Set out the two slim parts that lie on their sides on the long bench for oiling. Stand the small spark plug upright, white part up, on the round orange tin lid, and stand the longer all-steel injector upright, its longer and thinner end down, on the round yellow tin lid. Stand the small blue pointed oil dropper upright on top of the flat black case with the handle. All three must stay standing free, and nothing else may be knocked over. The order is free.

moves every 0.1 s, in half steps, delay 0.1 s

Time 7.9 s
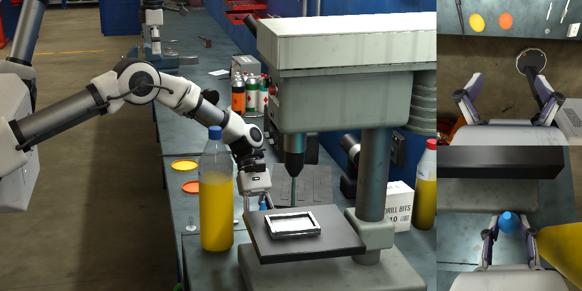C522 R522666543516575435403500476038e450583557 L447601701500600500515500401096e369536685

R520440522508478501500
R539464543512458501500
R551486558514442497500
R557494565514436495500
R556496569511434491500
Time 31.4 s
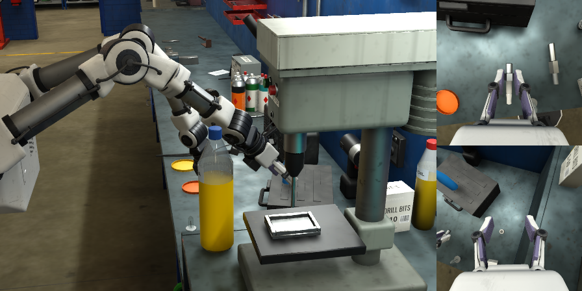C522 R539660594558574532548500412062e444574557 L499702653539592505489511401019e439582644

L489496511510510505500
L487494511512508503500
L480494518518514505500
L467492537535532515500
L457490555548546522500
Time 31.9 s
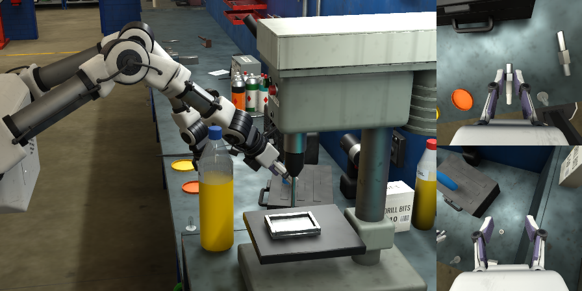C522 R539660593558574532548500412062e444574557 L495700660533593516469527409019e439580645

L457490563554552527500
L457492563556552529500
L459494561556552529500
L463494561558552529500
L463496561558552531500
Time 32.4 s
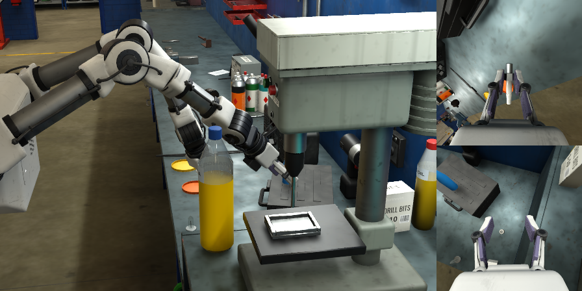C522 R539660593558574532548500412062e444574557 L486698676525585546425548454019e438580645

L465496559555552533500
L465498559553552533500
L467500561553554533500
L466504565553556533500
L468510568551556532500
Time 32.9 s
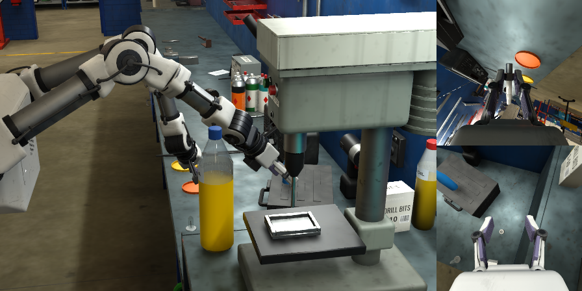C522 R539660593558574532548500412062e444574557 L478699692533565568406530516019e440586650

L468518574552556530500
L468532572548554524500
L469554564541548517500
L476564550531534511500
L484556529518520505500
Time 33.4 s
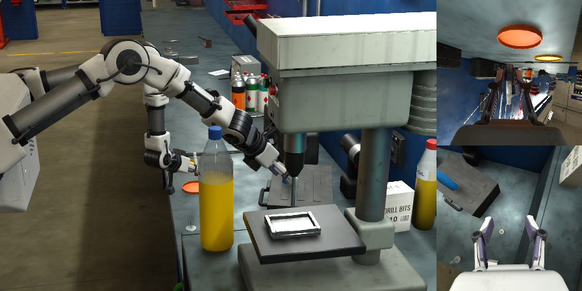C522 R539660594559574532548500412062e444574557 L473709708550549572417503556019e440603670

L489538509508508503500
L494518500
L496506496
hold
hold
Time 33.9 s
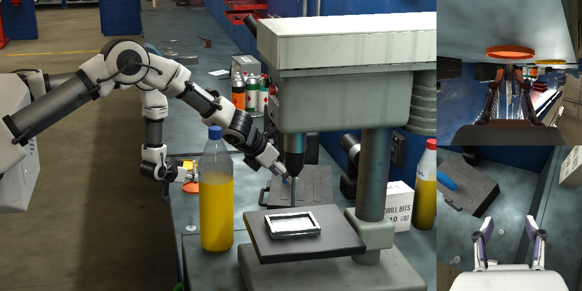C522 R539660593558574532548500412062e444574557 L472715709552547571419500559019e440610671

hold
L498498500
hold
hold
hold
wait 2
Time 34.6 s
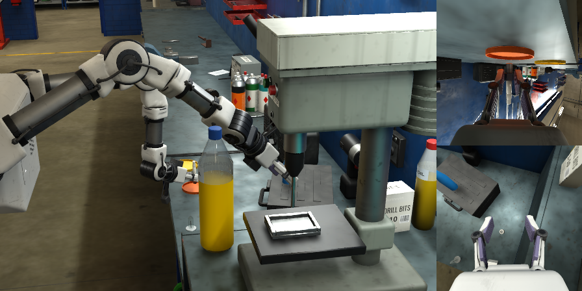C522 R539660594558574532548500412062e444574557 L472715709552547571419500559019e440610672

hold
L498496496
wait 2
L498498498
hold
L498500498
L498504498502502500500
L498512498
